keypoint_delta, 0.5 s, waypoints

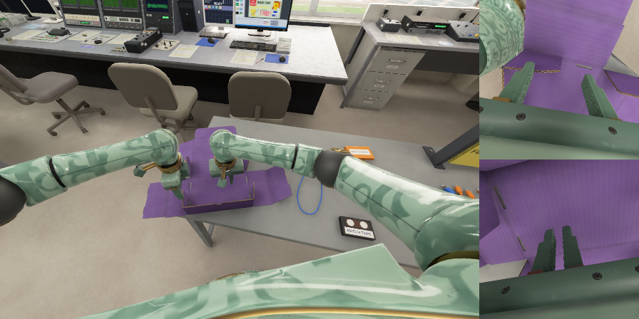R -44 570 330, 0 100 0, -99 1 -15, 11. L -206 538 288, 0 100 -5, -12 5 99, 66. Base. Head -11 53. Camera 627, 0 80 61, 100 0 0

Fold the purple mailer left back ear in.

R500500500596499514402500485 L496487573490495557501506469
